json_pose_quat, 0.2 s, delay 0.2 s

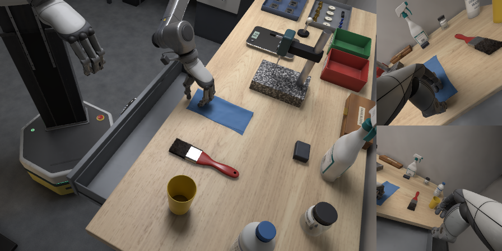R 553 231 1179, 12 13 -98, 86 48 17, 32, tips 15 27 134, 25 75 135, 6 75 135, -11 75 131. L 498 549 918, -1 -8 -100, -73 -68 6, 32, tips 15 -27 134, 24 -75 135, 7 -74 135, -11 -75 131. Camera 1122 248 1618, -57 27 -78, 32 94 9
{"right": {"position": [0.553, 0.231, 1.179], "rotation": [0.018, 0.502, 0.860, 0.088], "gripper": 0.032, "thumb": [0.015, 0.027, 0.134], "index": [0.025, 0.075, 0.135], "middle": [0.006, 0.075, 0.135], "ring": [-0.011, 0.075, 0.131]}, "left": {"position": [0.498, 0.549, 0.918], "rotation": [0.040, 0.918, -0.395, 0.013], "gripper": 0.032, "thumb": [0.015, -0.027, 0.134], "index": [0.024, -0.075, 0.135], "middle": [0.007, -0.074, 0.135], "ring": [-0.011, -0.075, 0.131]}}

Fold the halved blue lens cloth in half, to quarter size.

{"right": {"position": [0.553, 0.232, 1.179], "thumb": [0.014, 0.027, 0.134]}, "left": {"position": [0.482, 0.534, 0.916], "rotation": [0.043, 0.918, -0.395, 0.009], "thumb": [0.014, -0.026, 0.134], "index": [0.025, -0.075, 0.135], "middle": [0.007, -0.075, 0.136]}}
